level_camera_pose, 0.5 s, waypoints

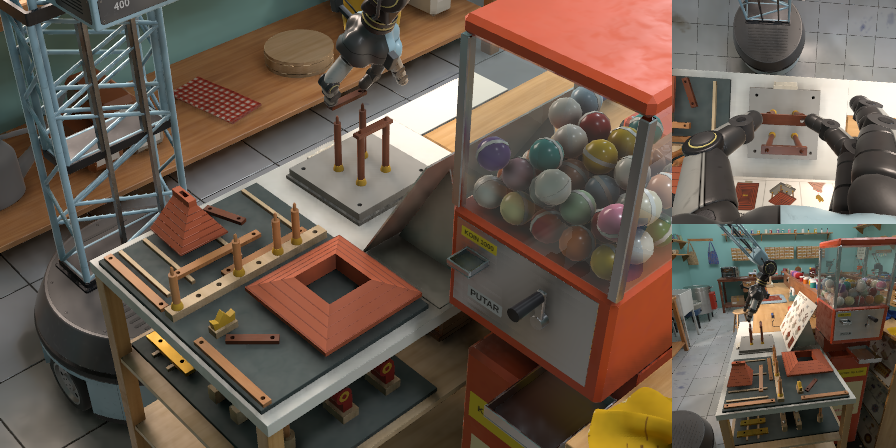R 1 996 1680, -27 91 31, 75 0 66, 58, tips 0 -42 176, 30 94 177, 0 39 178, -30 108 170. Camera 2041, -1 62 79, 100 2 0
R500749670473591531575500566058t500500500i500500500m500500500r500500500

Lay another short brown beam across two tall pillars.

R501752671473591532575499566043t500513497m500481495
